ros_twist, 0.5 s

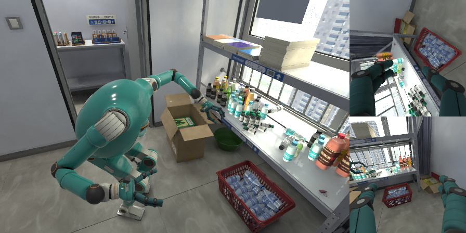R 331 -386 790, 91 41 -7, 40 -91 -9, 126, tips 0 -75 146, 12 74 147, -12 74 147. L 585 256 745, 76 -34 -55, -49 24 -83, 60, tips 0 39 146, 12 -38 147, -12 -38 147. Base. Camera 492 -865 1459, -16 82 -54, 98 20 2

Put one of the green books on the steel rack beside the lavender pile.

right_twist: {linear: {x: 0.000, y: 0.000, z: 0.000}, angular: {x: 0.00, y: 0.00, z: 0.00}}
right_gripper: {position: 0.126}
right_thumb: {thumb_x: 0.000, thumb_y: 0.000, thumb_z: 0.000}
right_index: {index_x: 0.000, index_y: 0.000, index_z: 0.000}
right_middle: {middle_x: 0.000, middle_y: 0.000, middle_z: 0.000}
left_twist: {linear: {x: 0.000, y: 0.000, z: 0.000}, angular: {x: 0.00, y: 0.00, z: 0.00}}
left_gripper: {position: 0.060}
left_thumb: {thumb_x: 0.000, thumb_y: 0.000, thumb_z: 0.000}
left_index: {index_x: 0.000, index_y: 0.000, index_z: 0.000}
left_middle: {middle_x: 0.000, middle_y: 0.000, middle_z: 0.000}
cmd_vel: {linear: {x: -0.044, y: 0.106}, angular: {z: 0.007}}
